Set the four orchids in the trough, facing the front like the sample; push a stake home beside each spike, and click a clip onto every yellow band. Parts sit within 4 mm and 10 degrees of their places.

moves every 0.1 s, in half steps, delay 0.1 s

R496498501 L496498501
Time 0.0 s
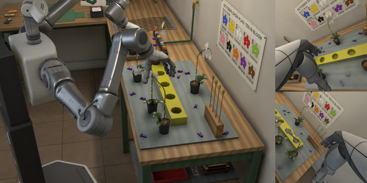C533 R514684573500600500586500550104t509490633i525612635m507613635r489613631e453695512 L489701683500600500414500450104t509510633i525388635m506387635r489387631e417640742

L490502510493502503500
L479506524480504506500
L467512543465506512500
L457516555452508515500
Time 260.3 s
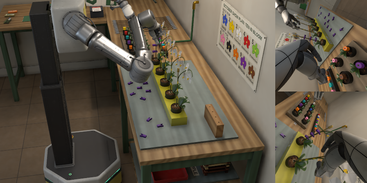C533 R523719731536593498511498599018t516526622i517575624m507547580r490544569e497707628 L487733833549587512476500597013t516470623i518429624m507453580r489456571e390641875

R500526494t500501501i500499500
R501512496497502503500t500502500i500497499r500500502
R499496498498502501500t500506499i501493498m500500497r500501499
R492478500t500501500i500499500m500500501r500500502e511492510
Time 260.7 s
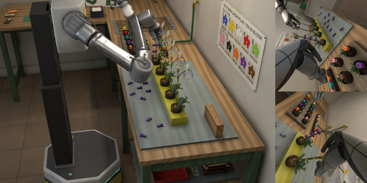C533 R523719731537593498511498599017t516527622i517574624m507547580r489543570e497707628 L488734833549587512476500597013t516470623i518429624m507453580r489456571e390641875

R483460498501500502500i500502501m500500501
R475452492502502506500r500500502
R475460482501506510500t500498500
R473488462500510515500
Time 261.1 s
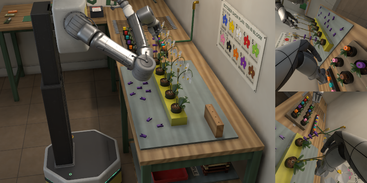C533 R521713731535594498512498599015t516529622i518574624m507547580r489543572e499704629 L488734833549587512476500597013t516470623i518429624m507453580r489456571e390640875

R476520440499512521500
R478552423500514523500
R480574416499514521500
R484590417496514518500
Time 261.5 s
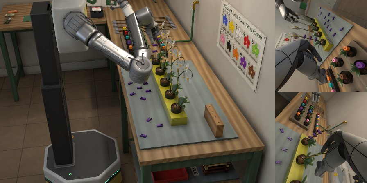C533 R516716720523597496520500598017t516527622i518574624m507547580r489544572e494705619 L488733833549587512476500597013t516470623i518429624m507453580r489456571e390640875

R490598422495516514500
R493604425497516511500e412546443
R495606427498516509500
R493604427500518506500
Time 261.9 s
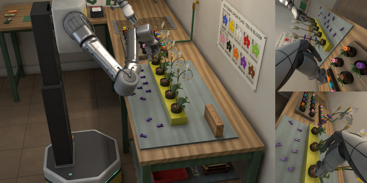C533 R513739702510599492532504595017t516527622i518574624m507547580r489544572e472715602 L488733833549587512476500597013t516470623i518429624m507453580r489456571e390640875

R491604426502518506500
R486602423504516507500
R483600420506516507500
R479592427509516504500
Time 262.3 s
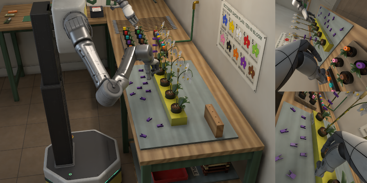C533 R511761686503600493543505590017t516527622i518574624m507547580r489544572e451719591 L488733833549587512476500597013t516470623i518429624m507453580r489456571e390640875

R473582439509514504500
R473564462507510502500
R479546483504508501500
R489524497
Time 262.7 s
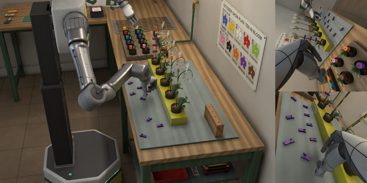C533 R506775676500600499550501586017t516527622i518574624m507547580r489544572e439720588 L488733833549587512476500597013t516470623i518429624m507453580r489456571e390641875

R496508499
R498500501500500500500
hold
R498498499
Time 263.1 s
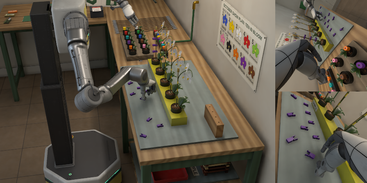C533 R505779676500600500552500585017t516527622i518574624m507547580r489544572e436722588 L488733833549587512476500597013t516470623i518429624m507453580r489456571e390641875

hold
R496504501500498500500t500503500i500497500
R489514505500494500500i500496499m500500499r500500499
R484522508500494500500t500501500i500499500m500501500
R482528509500494500500t500502499i500497499m500501500
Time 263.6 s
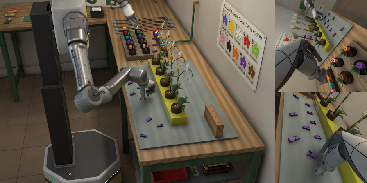C533 R503781677500600500549500587013t516529622i518571623m507547580r489544571e435723588 L488733833548587512476500597013t516470623i518429624m507453580r489456571e390641875

R486524508t500501500i500500501m500500501
R491516504
R496508501i500501500
hold
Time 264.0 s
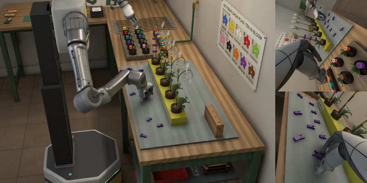C533 R502785678500600500548500588012t516530622i518571623m507547581r489544571e434725590 L488733833549587512476500597013t516470623i518429624m507453580r489456571e390641875

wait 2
R496502499t500501500i500500501
Rt501504500i500496501
hold
Rt501504500
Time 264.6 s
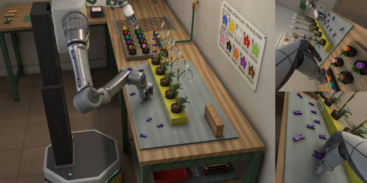C533 R502785678500600500548500588010t517532622i518570623m507547580r489544571e434725590 L488733833549587512476500597013t516470623i518429624m507453580r489456571e390641875

Rt501504500i501495500
Rt501504500i501495500
Rt501504500i501495500
Rt501504500i501495500
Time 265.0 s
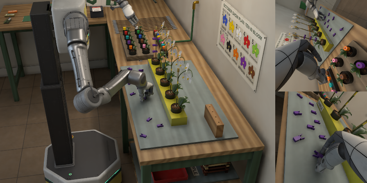C533 R502785679500600500548500588003t518538622i518567624m507547580r489544571e434725590 L488733833549587512476500597013t516470623i518429624m507453580r489456571e390641875

Rt501504500i501495500
Rt500501500i500494500
Rt501509497i502490495m500500498r500500499
Rt502519491i504480488m500500496r500500497
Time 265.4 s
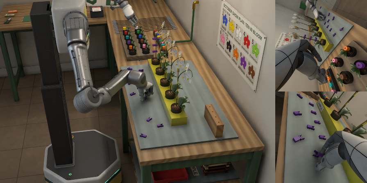C533 R501785679500600500548500588000t518540622i519565624m507547580r489544571e434725590 L488734833549587512476500597013t516470623i518429624m507453580r489456571e390641875

R497502495t503527486i506474483
R497484497t503526487m500500497r500500497
R499468496500504500500t503527487m500500497r500500497
R502456491499520502500t503527487m500500497r500500497
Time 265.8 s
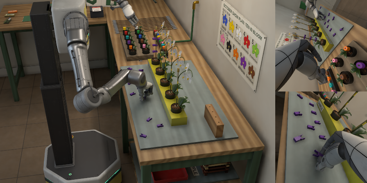C533 R501782678500600500549500587000t518541622i519564623m507547576r489544567e434724589 L488733833549587512476500597013t516470623i518429624m507453580r489456571e390641875

R507452486498536507500t503527487m500500497r500501497
R510454477497550511500t503526486m500500497r500501497
R516460467498558515500t503526486m500500497r500501497e488526516
R518468460496562516500t503526486m500500497r500501497
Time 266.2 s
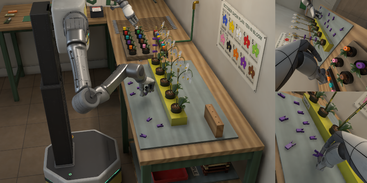C533 R503774674494600499571505571000t518541622i519564623m507547572r489545564e432726590 L488733833549587512476500597013t516470623i518429624m507453580r489456571e390641875

R518476458494564516500t503526486m500500497
R518482460493564512500t503526486m500501498r500501498
R517488462492562508500t503526486m500501498r500501499
R514496465491562506500t503526486m500501499
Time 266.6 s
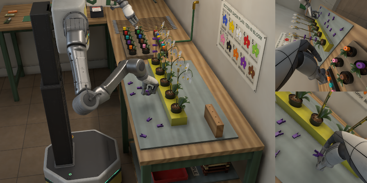C533 R507769665483599502595516527000t518541622i519564623m507548569r489546560e431733595 L488733833549587512476500597013t516470623i518429624m507453580r489456571e390641875

R512502466490564503500t503526486
R512508466489564499500t503526486
R510512468490564494500t503526486
R508516469491562490500t503526486
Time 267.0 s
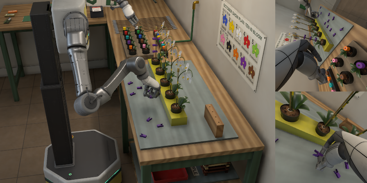C533 R509770659483599504598517486000t518541622i519564623m507548568r489546560e431739601 L488733833549587512476500597013t516470623i518429624m507453580r489456571e390641875

R508520469490562486500t503526486
R506526469490562484500t503526486
R505534474490558484500t503526486e489534551
R503544481491546488500t503526486e490526542
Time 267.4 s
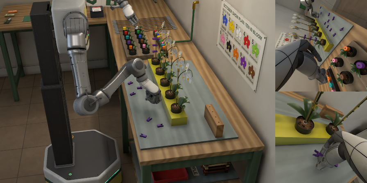C533 R512774653495600503583506444000t518541622i519564623m507548568r489546560e427747611 L488733833549587512476500597013t516470623i518429624m507453580r489456571e390641875

R503552487494532491500t503526486
R500546494497516497500t503526486
R499532498498506499500t503526486
R498516499t503526486
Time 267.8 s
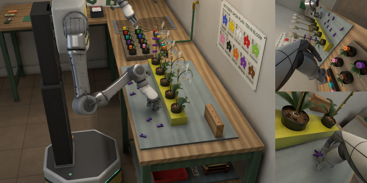C533 R513784651500600500570500428000t518541622i519564623m507548568r489546560e424752619 L488733833549587512476500597013t516470623i518429624m507453580r489456571e390641875

Rt503526486
Rt502527486i505475485
Rt502527486
R499500498t502520490i504480489
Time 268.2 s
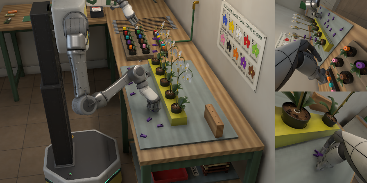C533 R513785651500600500570500428000t518541622i519564623m507548568r489546560e424752619 L488733833549587512476500597013t516470623i518429624m507453580r489456571e390641875

Rt501507497i501493497
Rt500499500i499500500
Ri499501500
Rt500499500
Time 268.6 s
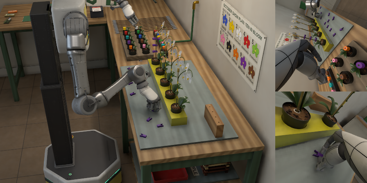C533 R513785651500600500570500428001t518539622i519565623m507548568r489546560e424752619 L488733833549587512476500597013t516470623i518429624m507453580r489456571e390641875

Ri500501500
Rt500498500i500503500
Rt499492500i499508500m500499504r500499503
Rt499490500i499509500m500499507r500498506
Rt499493500i499509501m500498508r500497507
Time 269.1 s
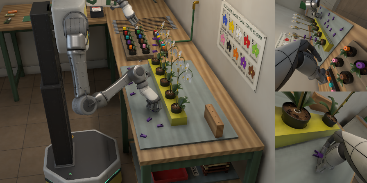C533 R513785651500600500570500428008t517534622i518570623m507548570r489546562e424752619 L488733833549587512476500597013t516470623i518429624m507453580r489456571e390641875

R498496499t500498500i499506501m500500507r500498507
R498476499i499502501m500500506r500499506
R499454502500496500500t500502500i500498500r500500503
R494446522501482496500t501510498i502489497m500500499r500501499e514490484
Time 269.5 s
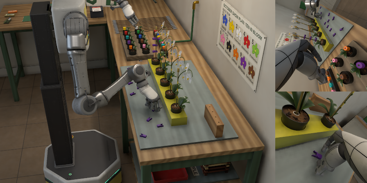C533 R513780651500600500571500429015t516530622i517576624m507547580r489543571e425752619 L488733833549587512476500597013t516470623i518429624m507453580r489456571e390641875

R484448548500468492500t500500501i500499500m499500500r500500501
R474456581499460490500t500497501i500499501m500500501r500500501
R469464608501458487500e508506514
R464476623502458485500e508510523
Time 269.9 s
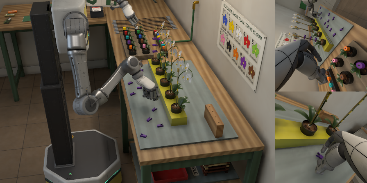C533 R508771666508600500586493450013t516531622i518572624m507547580r489543571e427751618 L488733833549587512476500597013t516470623i518429624m507453580r489456571e390641875

R463484626505458486500e507514527
R465492627507454488500e509512527
R467500625508450490500e513508519
R467508625511444493500e520502511
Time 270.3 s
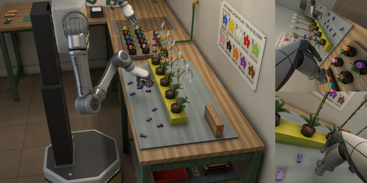C533 R503769690515599505596486475013t516530623i518572624m507547580r489543571e428753622 L488733833549587512476500597013t516470623i518429624m507453580r489456571e390641875

R469514624512440499500e529498509
R473514623509436504500e547496512
R473516625508436506500e563496520
R474514627506438509500e577496533
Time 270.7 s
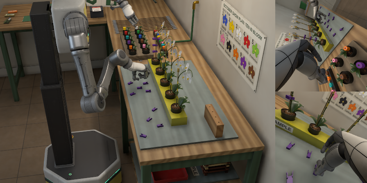C533 R497772716511598516598486516013t516530623i518572624m507547580r489543571e434754625 L488733833549587512476500597013t516470623i518429624m507453580r489456571e390641875

R474512629503440512500e587492547
R472510629499440513500e595488562
R472512628499440513500e596484574
R472512619497446511500e588482576
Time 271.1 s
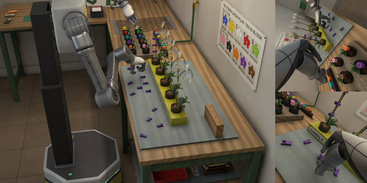C533 R491775743496598517583493556013t516530623i518572624m507547581r489543571e452752635 L488734833548587512476500597013t516470623i518429624m507453580r489456571e390641875

R472512607497452511500
R475514579498462507500
R480514551499474504500
R488510524501486504500
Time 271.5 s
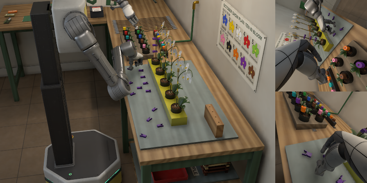C533 R485778764486598510560500580013t516530623i518572624m507547581r489543571e468748652 L488734833548587512476500597013t516470623i518429624m507453580r489456571e390640875

hold
hold
hold
R491508504
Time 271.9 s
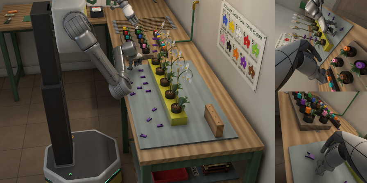C533 R484779765484598511558501581013t516530623i518572624m507547581r489543571e469748652 L488733833549587512476500597013t516470623i518429624m507453580r489456571e390640875

R482518509501498498500
R478526512
R480526510
R487520506
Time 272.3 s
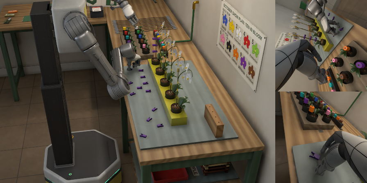C533 R481784767485598511558500582013t516530623i518572624m507547581r489543571e465750654 L488733833549587512476500597013t516470623i518429624m507453580r489456571e390640875

R492510502
R498504499
hold
hold
Rt500504500i500496500
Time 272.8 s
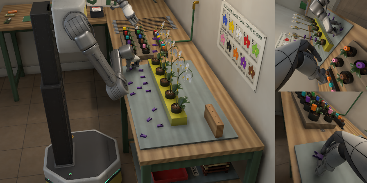C533 R480785768485598511558499582013t516530622i518572624m507547581r489543571e464751654 L488733833549587512476500597013t516470623i518429624m507453580r489456571e390641875

Rt501505500i501495500
hold
Rt501505500i501495500
R497502497t501505500i500495500
Rt501505500i500495500
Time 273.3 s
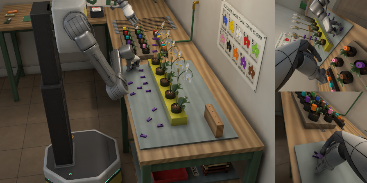C533 R480785768485598512558499582007t517534622i518568624m507547581r489543571e464751654 L488734833549587512476500597013t516470623i518429624m507453580r489456571e390641875

Rt501505500i500495500
Rt501505500i501495500
Rt500504499i501495498m500500499
Rt501514494i503485492m500500497r500500497
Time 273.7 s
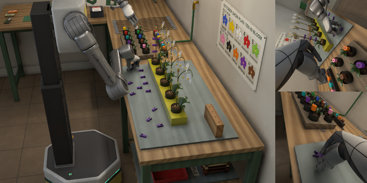C533 R480785768485598512558499582000t518540623i518566624m507547580r489543571e464751654 L488733833549587512476500597013t516470623i518429624m507453580r489456571e390641875

Rt503524488i505476485m500500496
Rt503527486i505474484r500500497
R499490496t503525488i505476486m500500497r500500497
R499476496t503525487m500500497r500500497
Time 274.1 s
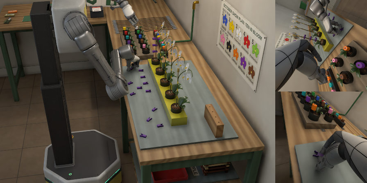C533 R480785768485598511558500582000t518541622i519564623m507547577r489543568e464751654 L488733833549587512476500597013t516470623i518429624m507453580r489456571e390641875

R501458489500510500500t503525488m500500497r500500497
R506448476501526502500t502520491i504481490m500500497r500501497
R511444449499542504500t501514494i502486493m500500497r500501497e476512488
R519444416497554505500t501516493i503484492m500500497r500501497e466514474
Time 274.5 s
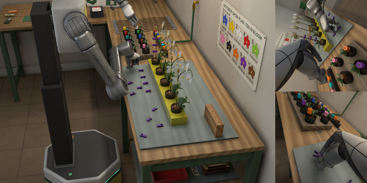C533 R481778766485598513564500577000t518541622i519564623m507547573r489544565e464752654 L488734833549587512476500597013t516470623i518429624m507453580r489456571e390641875

R528450393497560505500t502519491i504482490m500500497r500501497e459514461
R530458380497562505500t502522489i504479488m500500497e455512456
R533470375497560503500t503524488i505477486m500501498r500501498e454510452
R535480373496560501500t503527486i505475484r500502499e452508453
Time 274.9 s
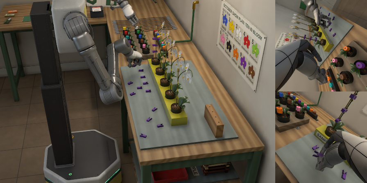C533 R486768746488598518589503545000t518541622i519564623m507547569r489545561e455754646 L488733833549587512476500597013t516470623i518429624m507453580r489456571e390641875

R535492373496562501500t503527486m500502499e448506454
R536504372496564499500t503527486i505475484e445504457
R537516374495564497500t503526486e444502459
R536524377495562495500t503526486e444500461
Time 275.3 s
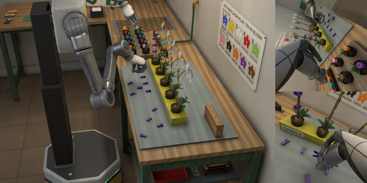C533 R494766720495598520600505502000t518541622i520564623m507549568r489547560e444756636 L488733833549587512476500597013t516470623i518429624m507453580r489456571e390641875

R536528377495562495500t503527486e446500467
R538532376497564495500t503527486e449500472
R537536383497562497500t503527486e454502481
R533542392497558497500t503527486e460502490
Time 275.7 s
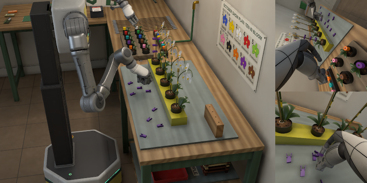C533 R502771695506598518591502459000t518541622i519564623m507549568r489547560e432756628 L488734833549587512476500597013t516470623i518429624m507453580r489456571e390641875

R525546415499548496500t503527486e467504499
R515550446499534496500t503527486e474506505
R507544473498520499500t503527486e484506508
R501536489498510499500t503527486e491502504
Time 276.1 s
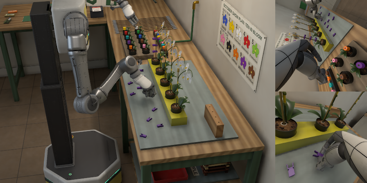C533 R508780678513598515573501431000t518541622i519564623m507549568r489547560e425756627 L488734833549587512476500597013t516470623i518429624m507453580r489456571e390641875

R499524496t502522489i504479488e494500502
Rt502517492i503484492m500500498r500500499
Rt501514494i502487494m500500499
Rt501516493i502485493
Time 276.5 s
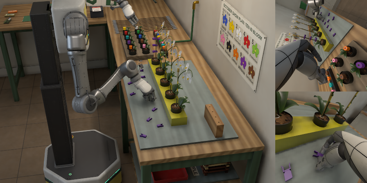C533 R509785677514598514569500428000t518541622i519564623m507549567r489547560e423756627 L488733833549587512476500597013t516470623i518429624m507453580r489456571e390641875

Rt502520491i503482491m500500501
Rt501510496i502491496
Rt500499500i498499500m500500499
Ri492501500m500500499
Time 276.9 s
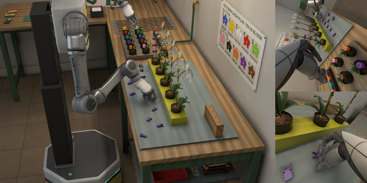C533 R509785677514598514569500428000t518541622i527563623m507549567r489547559e423756627 L488734833549587512476500597013t516470623i518429624m507453580r489456571e390641875

Rt500499500i497501500
Ri499502500
Rt500499500i499502500
Rt499495500i498506500m500500501r500500501
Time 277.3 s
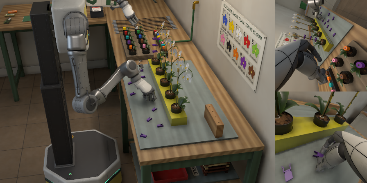C533 R509785677514598514569500428002t518539621i519565622m507549566r489547559e423756627 L488734833549587512476500597013t516470623i518429624m507453580r489456571e390641875

Rt498490501i498509501m500499506r500498505
Rt498489501i498510501r500497508
Rt498489501i498509502m500498508r500498508
R499490498i498507502m499499508r500499506
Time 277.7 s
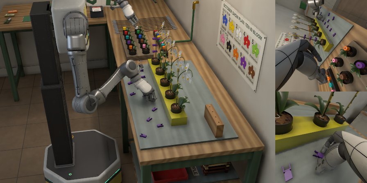C533 R509785677514598514569500428012t517532621i518572622m507548572r489544565e423756627 L488733833549587512476500597013t516470623i518429624m507453580r489456571e390641875

R499472498t499496501i499504502m499499508r500499505
R499464496499496504500t500503500i500497499m500500504r500499503
R500472492493490514500t501515497i502485495m500500499r500500499
R499480473488478526500t500501500i500498500m500500501r500500501
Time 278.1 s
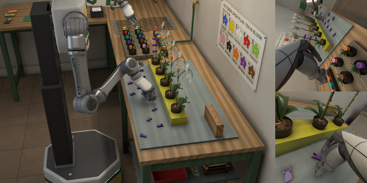C533 R509781677513598513570500429018t516527622i517576624m506547580r489543571e425756628 L488734833549587512476500597013t516470623i518429624m507453580r489456571e390641875

R498480445486468535500t500500501i500501501r500500501e546468446
R494476415492460539500t499495501i499504502e531450415
R492472390498456538500e512434396
R490470376505454534500
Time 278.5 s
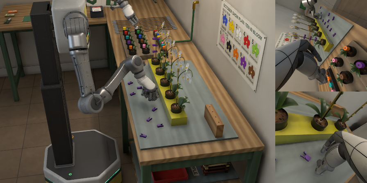C533 R507776663485599505584516448013t516530622i518572623m507546581r489543572e432747612 L488734833549587512476500597013t516470623i518429624m507453580r489456571e390641875

R491470374510454530500
R495472379516452529500
R499476386521452525500
R502482392527452524500
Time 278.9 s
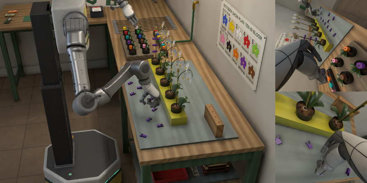C533 R505770638462592503591538481013t516530622i518572623m507546581r489543572e427728591 L488733833549587512476500597013t516470623i518429624m507453580r489456571e390641875

R507486401528454521500
R509490411530454519500
R512496420534454518500e528460480
R512502429535456516500e540478494
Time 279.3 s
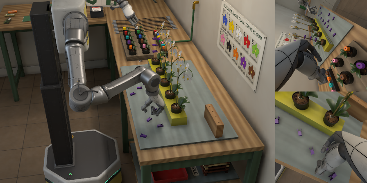C533 R506768620448585506585551515013t516530622i518572623m507546581r489543572e428717583 L488733833549587512476500597013t516470623i518429624m507453580r489456571e390641875

R514506434537456513500e549488504
R508512438538458511500
R507516440539460506500
R502522444541462499500
